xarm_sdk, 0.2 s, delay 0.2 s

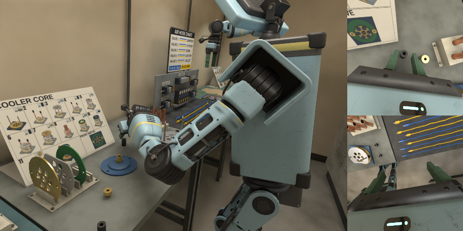R 339 -369 405, 0 0 -100, 0 -100 0, 110. L 563 120 63, 60 -29 -74, -42 -91 1, 34. Base. Camera -27 836 493, 41 -85 -32, -89 -46 9
right.set_servo_cartesian([339.1, -368.7, 405.4, 180.0, -0.1, -0.1])
right.set_gripper_position(850)
left.set_servo_cartesian([563.0, 120.2, 62.6, 179.4, -42.0, -24.6])
left.set_gripper_position(265)
base.move(0.0, 0.0, 0.0)

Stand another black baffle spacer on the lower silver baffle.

left.set_servo_cartesian([572.3, 116.2, 41.0, 180.3, -41.6, -25.1])
base.move(-0.2, 0.1, 0.0)
